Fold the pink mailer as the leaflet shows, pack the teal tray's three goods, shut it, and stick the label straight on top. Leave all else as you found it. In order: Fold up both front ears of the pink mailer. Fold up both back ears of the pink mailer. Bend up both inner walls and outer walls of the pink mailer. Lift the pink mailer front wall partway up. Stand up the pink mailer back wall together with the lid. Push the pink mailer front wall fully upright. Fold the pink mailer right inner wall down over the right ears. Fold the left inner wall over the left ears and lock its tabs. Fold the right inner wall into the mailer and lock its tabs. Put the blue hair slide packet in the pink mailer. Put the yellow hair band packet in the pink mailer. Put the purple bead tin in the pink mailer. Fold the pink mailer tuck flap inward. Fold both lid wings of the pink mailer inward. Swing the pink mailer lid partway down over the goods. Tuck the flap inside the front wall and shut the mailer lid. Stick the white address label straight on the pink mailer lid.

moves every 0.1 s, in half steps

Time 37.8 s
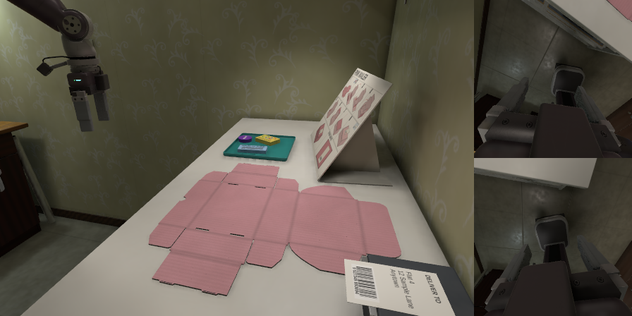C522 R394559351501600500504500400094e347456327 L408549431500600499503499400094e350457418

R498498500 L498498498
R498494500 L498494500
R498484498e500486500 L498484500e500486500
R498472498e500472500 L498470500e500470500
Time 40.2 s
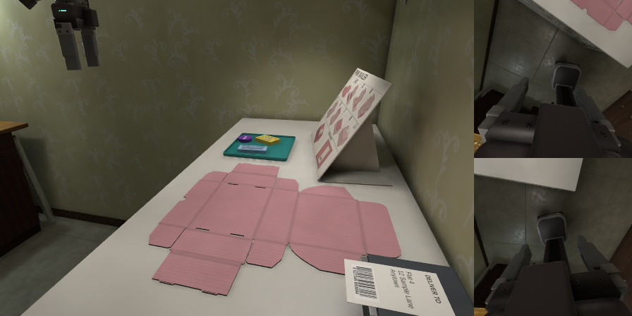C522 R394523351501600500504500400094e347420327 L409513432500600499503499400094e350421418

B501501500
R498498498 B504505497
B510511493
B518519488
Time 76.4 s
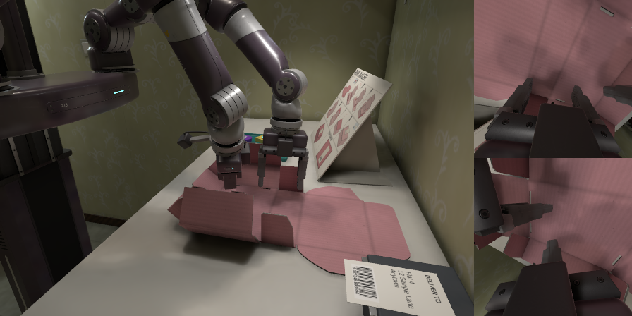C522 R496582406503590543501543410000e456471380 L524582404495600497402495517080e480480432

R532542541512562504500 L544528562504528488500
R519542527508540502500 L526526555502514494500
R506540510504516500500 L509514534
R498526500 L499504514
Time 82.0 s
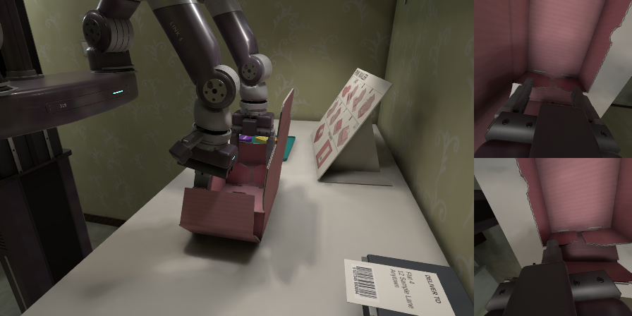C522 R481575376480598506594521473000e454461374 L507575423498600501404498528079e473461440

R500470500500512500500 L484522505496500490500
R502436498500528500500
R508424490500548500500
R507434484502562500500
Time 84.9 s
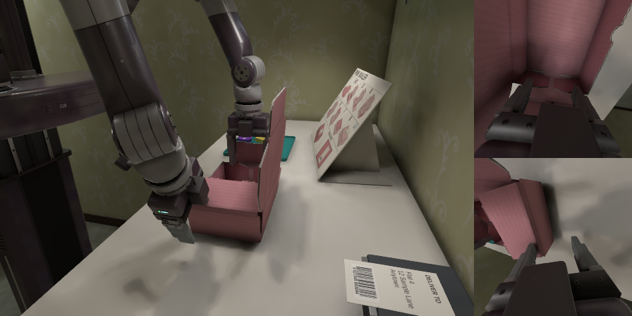C522 R480576365513586549477551417066e445464349 L506575423500600500404500528080e471460440

R510492544494500502487
R512498547480500507500
R508506540468500509494
R507512530464500511500
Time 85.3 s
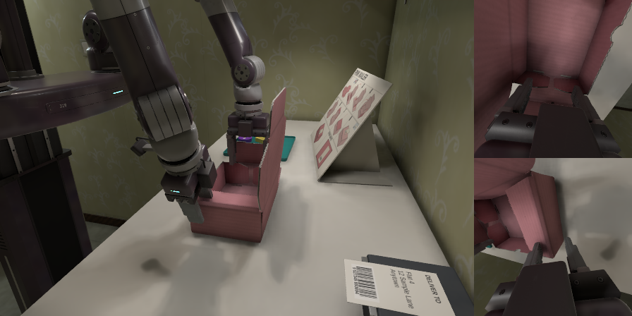C522 R482576373511590541475543413047e447461360 L506575423500600500404500528080e471460440

R503516522464500511494
R502522512464498511500
R500524504464498511500
R500524500468500509500
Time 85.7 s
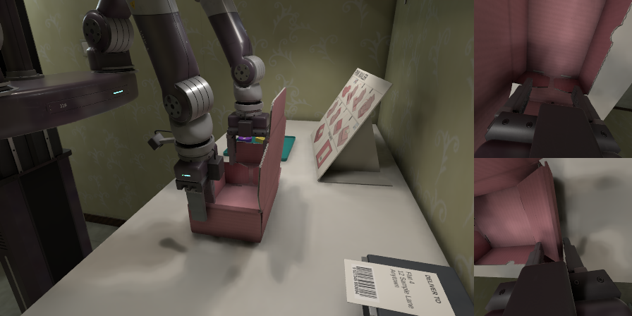C522 R483580377503599513474513404041e453460372 L506575423500600500404500528080e471460440

R500522498474502507500
R498522496484500503500
R498522496492500502496
R496520496
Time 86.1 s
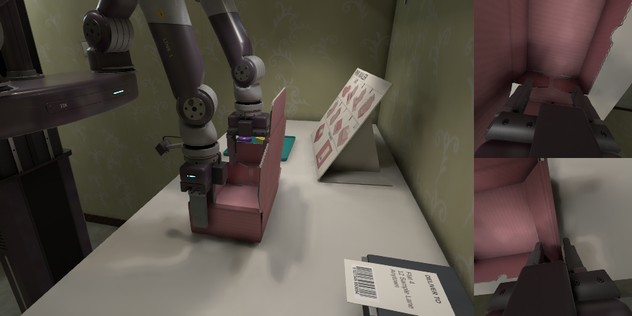C522 R483584377500600500473500404041e456463377 L506575423500600500404500528080e471460440

R496516494500500500489
R494510488496500500500
R495504484494500502500
R496500490494500502500
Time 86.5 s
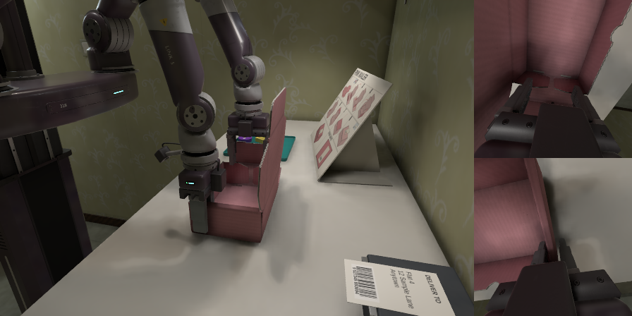C522 R482587375500600498473498404026e457465376 L506575423500600500404500528080e471460440

hold
hold
hold
R498498498500500500473
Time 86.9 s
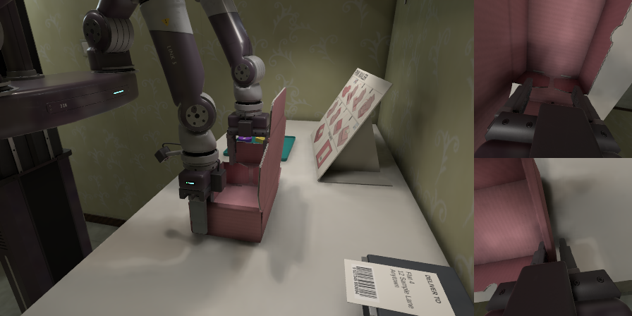C522 R482588374499600497473497404027e457465377 L506575423500600500404500528080e471460440

hold
hold
hold
hold
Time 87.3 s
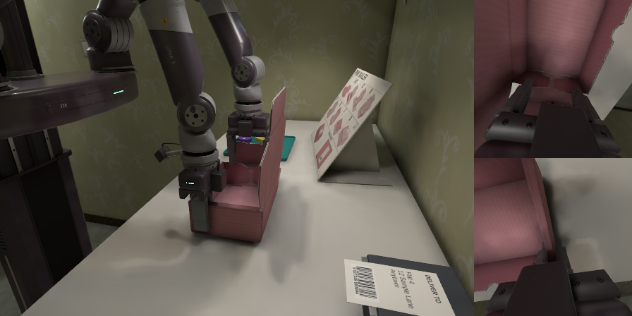C522 R482587374499600498473497404013e457465376 L506575423500600500404500528080e471460440

hold
hold
hold
hold
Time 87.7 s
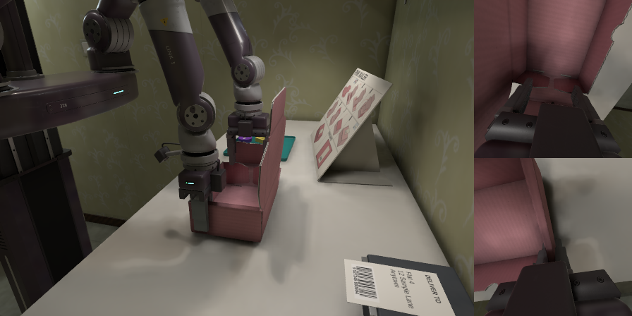C522 R482587374500600498473498404013e457465376 L506575423500600500404500528080e471460440

R498500498
hold
hold
hold
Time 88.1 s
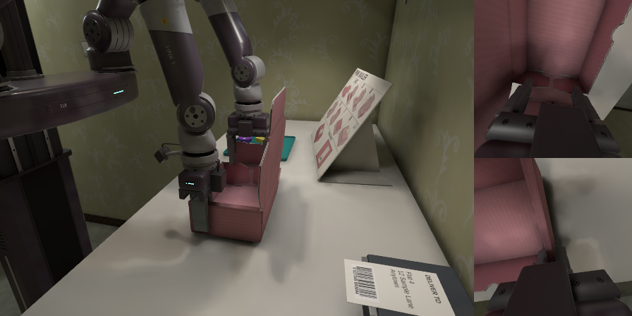C522 R482588374500600498473498404013e457465376 L506575423500600500404500528080e471460440

L494490496498488502503
L492468488496472504504
R498498498 L497464476492456504500
L495476472490442506500
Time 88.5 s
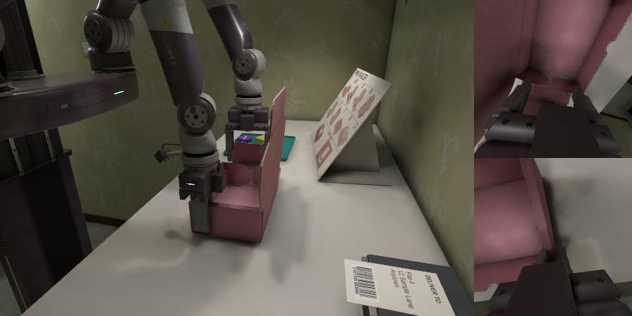C522 R482588374499600498474498404013e457465376 L505571421498600497400498509084e470457441

L495488470488436508500
L497492468488436510500
L497492468488436510503
L497490468488436508500
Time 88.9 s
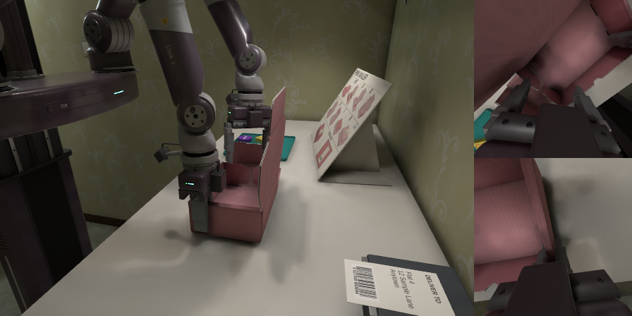C522 R482587374499600498474498404013e457465376 L505569414495599487408491463087e470456440

L497490470488436508500
L497492470488436508500
L497496470488436508500
L497498466488438510503
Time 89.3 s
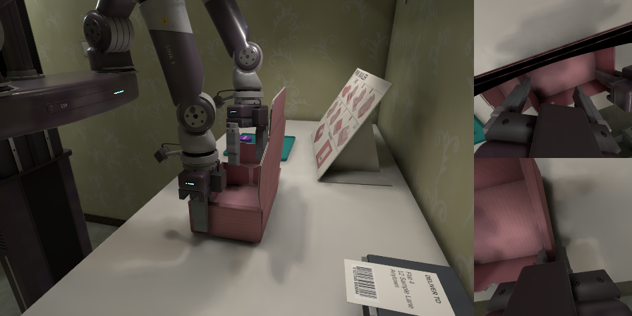C522 R482587374499600498473498404013e457465376 L504567407499597477436482426087e469455440

L498506456483442515500
L496514444479444521503
L495528434475448527500
L493534426471452529500
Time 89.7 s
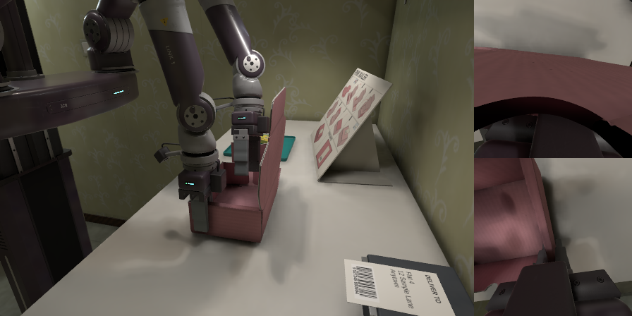C522 R482587374499600498473498404013e457465376 L504570398497594466470467411093e471461437

L489534420475464525500
L485530419483476517500
L486524443490488508500
L491520474
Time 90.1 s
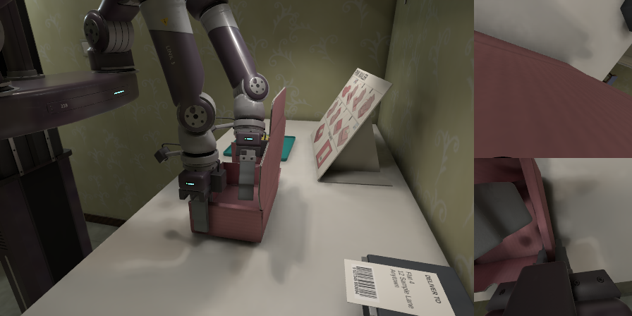C522 R482588374499600498474498404013e457465376 L502577380492587451500451413093e472471432

L496518494
L498516498
L498510500500500500500
hold
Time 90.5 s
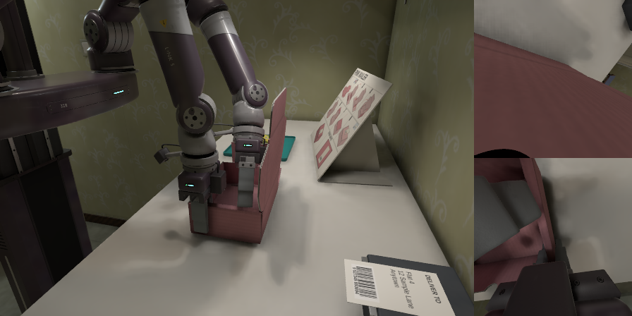C522 R482588374499600499473498404013e457465376 L501580379492586449499449414093e472474431

hold
R498496500496500500509 L498512502
R498496498 L498518502
L498522502
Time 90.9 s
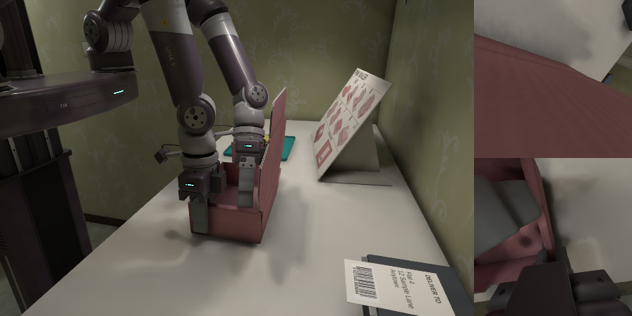C522 R482588374499600498473497404014e457466376 L501580379492585448499448414093e472475431

L498522502
R500496498498500500509 L498522502
hold
R500496500
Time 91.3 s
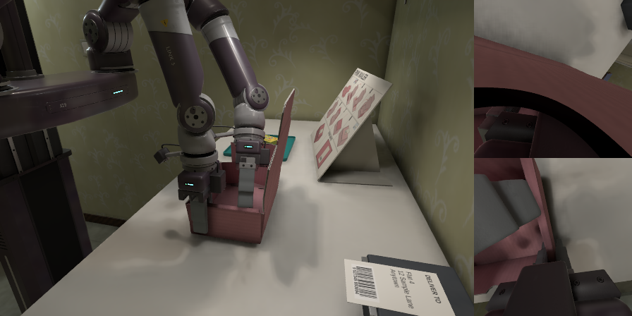C522 R482588374499600497473497404015e457466376 L501581379491584446499446416094e473476432

hold
hold
hold
L498528504
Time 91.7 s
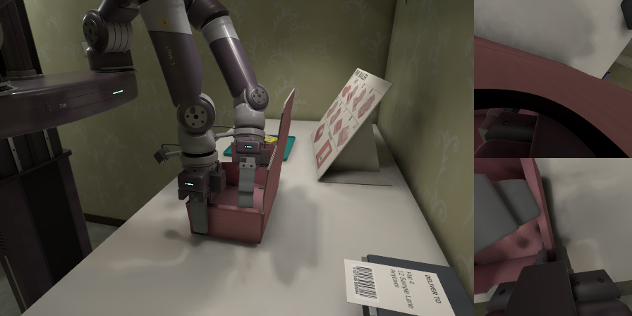C522 R482588374499600497473497404015e457466376 L502581379491584446499446416094e473476432

L498534504
L498534504
hold
hold
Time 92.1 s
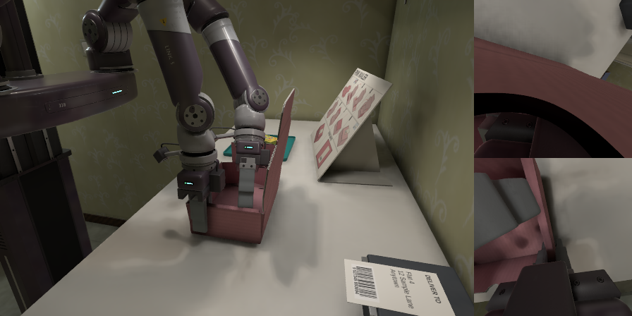C522 R482587374499600497473497404015e457466376 L502581379491583445499444417094e473478432

hold
hold
L494526502
hold
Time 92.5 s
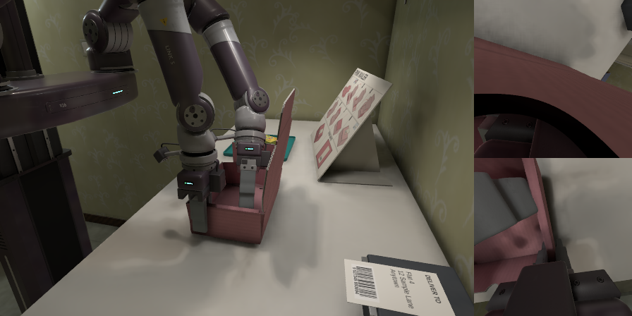C522 R482587374499600497473496404015e457465376 L502582379491583445499445417094e473478432

hold
hold
hold
hold
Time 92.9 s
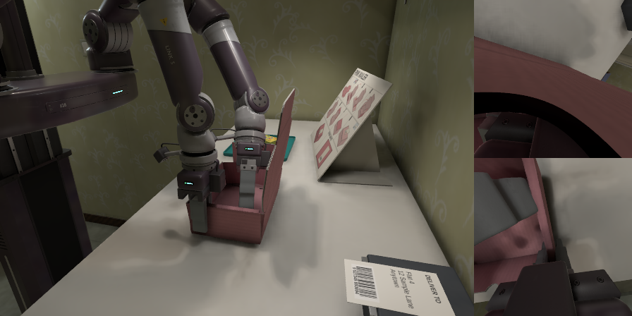C522 R482587374499600497473496404015e457465376 L502582379492583445499445417094e473478432

hold
hold
hold
hold
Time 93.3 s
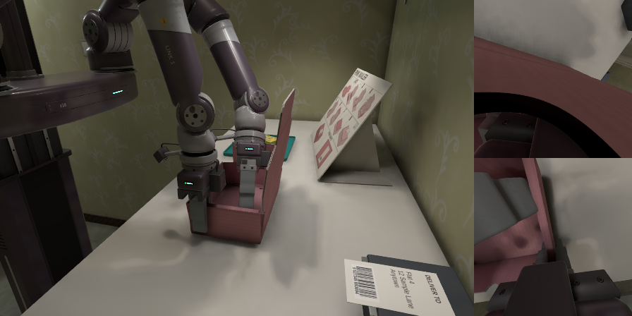C522 R482587374499600497473496404015e457465376 L502582379492583445499445417094e473478432

hold
hold
hold
hold
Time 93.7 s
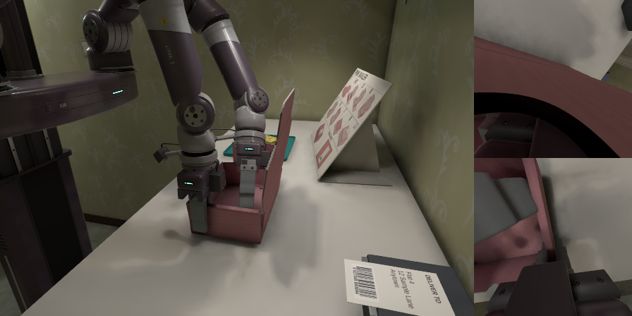C522 R482587374499600497473496404015e457465376 L502582379492583445499445417094e473478432

hold
hold
hold
hold
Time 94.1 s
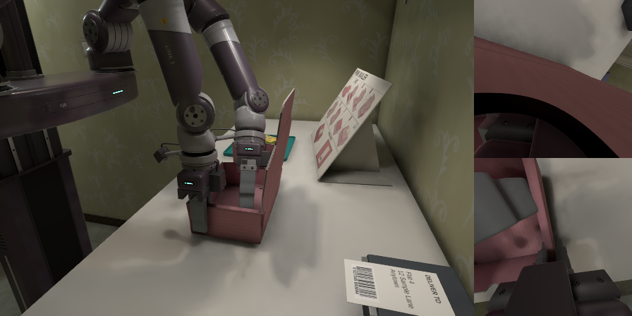C522 R482587374499600497473496404015e457465376 L502582379492583445499445417094e473478432

hold
hold
hold
R502500498500500500490 L494504502
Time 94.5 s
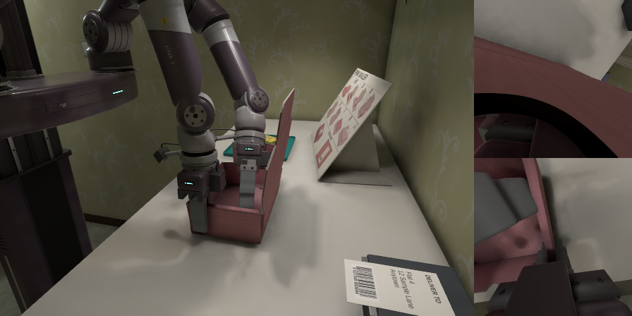C522 R482587374499600497473496404015e457465376 L502582379492583445499445416094e473478432

L496482508
L503464536
L511450571508500498476
L504442594508504496500
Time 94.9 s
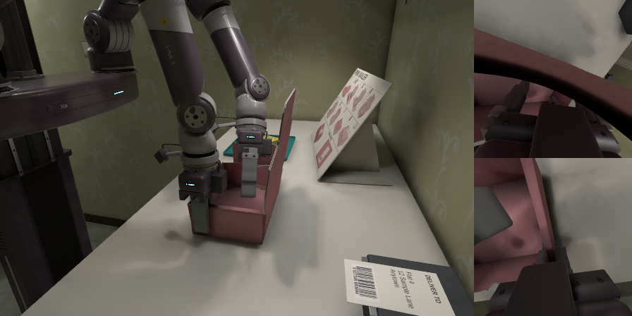C522 R482587373499600498473498404013e457465376 L504576386493586449500449414076e473469436

L494440602510508496462
L486438598510510496500
R498500500 L480438597512510496475
L476448599514512497500
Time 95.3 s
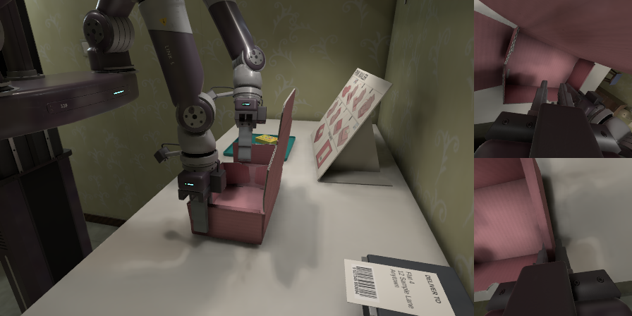C522 R482587374500600498473498404013e457465376 L502563407493589455494455411014e469454447

L474460605514512497486
L480476611512512496500
L489490616512512496500
L508506612514512499500
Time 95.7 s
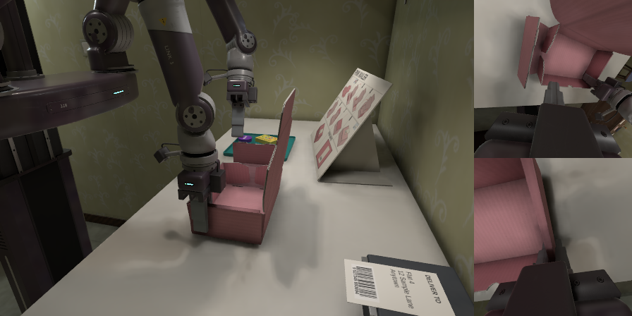C522 R482587374500600498472498404013e457465376 L499557426493592462487461409000e466446459

L524522607514510497500
L522548589514512497500
L513574569514512495500
L500594540512510494500
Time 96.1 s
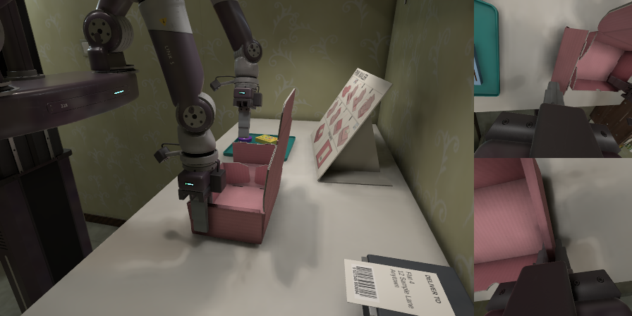C522 R482587374500600498473498404013e457465376 L503567448493596472478471407000e471452466

L491600518510508496500
L490572502
L492538496504502498500
L496512496
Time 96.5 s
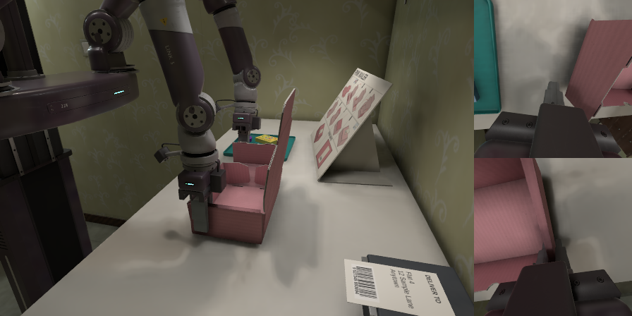C522 R482587374500600498473498404013e457465376 L502582449493597476474475406000e476463465

L496502498
hold
hold
L495488472500502500500
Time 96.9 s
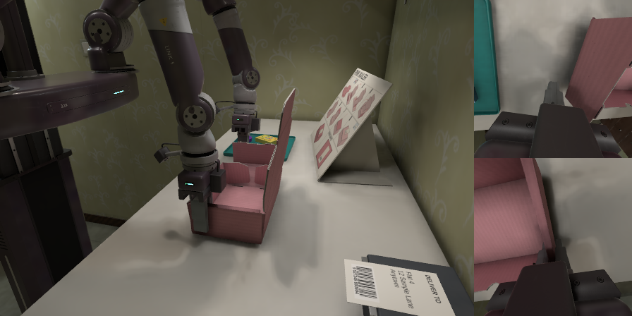C522 R482587374500600498473498404013e457465376 L502583449493597477474476406000e476464465

L490476446
L488470445500502500500
L490474462498502500536
L493488480486500503500
